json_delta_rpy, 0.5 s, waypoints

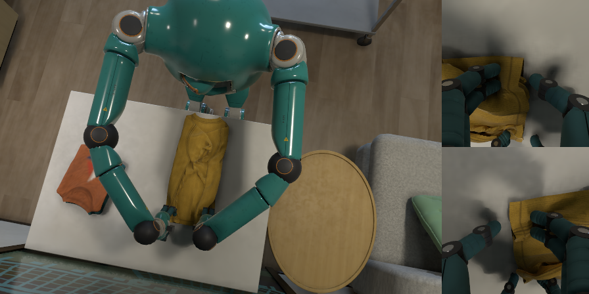R 612 -58 24, -12 9 -99, -99 1 12, 36, tips 0 -27 145, 12 26 146, -12 26 146. L 595 72 20, -14 -6 -99, 99 0 -14, 35, tips 0 26 145, 12 -26 147, -12 -26 147. Base. Camera 555 126 1179, -20 -4 -98, -17 99 -1

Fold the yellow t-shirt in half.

{"right": {"position": {"x": 0.6, "y": 0.1, "z": -2.9}, "thumb": {"thumb_x": 0.0, "thumb_y": -0.1, "thumb_z": 0.0}, "index": {"index_x": 0.0, "index_y": 0.1, "index_z": -0.1}, "middle": {"middle_x": 0.0, "middle_y": -1.0, "middle_z": 0.0}}, "left": {"position": {"x": 0.0, "y": 0.0, "z": -4.1}, "rotation": {"roll": 0.0, "pitch": 0.2, "yaw": 0.0}, "grip": 0.30, "thumb": {"thumb_x": 0.0, "thumb_y": 1.9, "thumb_z": 1.0}, "index": {"index_x": 0.0, "index_y": -0.1, "index_z": -0.1}, "middle": {"middle_x": 0.0, "middle_y": -0.1, "middle_z": -0.1}}}
